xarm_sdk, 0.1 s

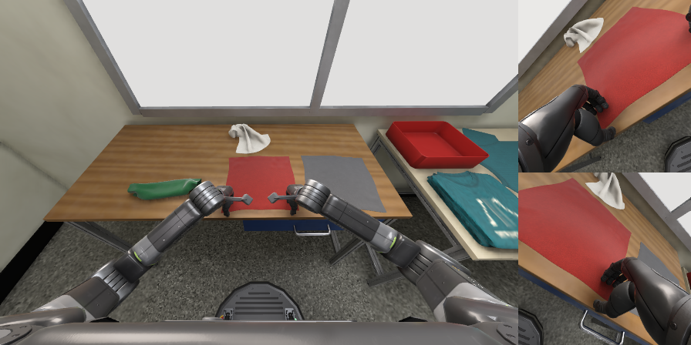R 410 -124 857, -8 0 -100, 100 4 -8, 40, tips 15 19 125, 21 74 125, 4 74 125, -12 75 122, -28 77 109. L 404 116 857, -8 0 -100, -100 3 8, 40, tips 15 -20 124, 21 -74 125, 4 -74 125, -13 -75 122, -27 -77 109. Base. Head 0 49. Camera 72 0 1445, 66 0 -76, 0 -100 0
right.set_servo_cartesian([409.6, -123.7, 857.2, -175.2, 0.0, 92.2])
right.set_gripper_position(352)
right.move_thumb(15.0, 19.2, 124.6)
right.move_index(20.7, 73.8, 125.3)
right.move_middle(4.0, 74.3, 125.0)
right.move_ring(-12.5, 74.9, 121.6)
right.move_little(-27.6, 76.7, 109.2)
left.set_servo_cartesian([404.3, 115.7, 857.3, 175.3, -0.1, -92.0])
left.set_gripper_position(350)
left.move_thumb(15.2, -19.8, 124.1)
left.move_index(21.1, -74.4, 125.3)
left.move_middle(4.0, -74.1, 125.1)
left.move_ring(-12.7, -74.9, 122.0)
left.move_little(-27.3, -76.8, 109.3)
base.move(0.0, 0.0, 0.0)
head.move(-0.1, 48.6)

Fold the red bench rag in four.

right.set_servo_cartesian([405.0, -124.8, 855.4, -175.1, 0.0, 92.2])
right.set_gripper_position(354)
right.move_thumb(15.1, 19.1, 125.1)
right.move_index(21.5, 74.2, 125.4)
right.move_middle(4.0, 74.9, 125.2)
right.move_ring(-12.5, 74.7, 121.6)
right.move_little(-27.3, 77.3, 109.3)
left.set_servo_cartesian([399.6, 115.6, 855.6, 175.3, -0.1, -92.0])
left.set_gripper_position(354)
left.move_thumb(15.4, -19.2, 123.9)
left.move_index(21.2, -74.6, 125.4)
left.move_middle(4.0, -74.9, 125.1)
left.move_ring(-12.8, -74.7, 121.9)
base.move(0.0, 0.2, 0.0)
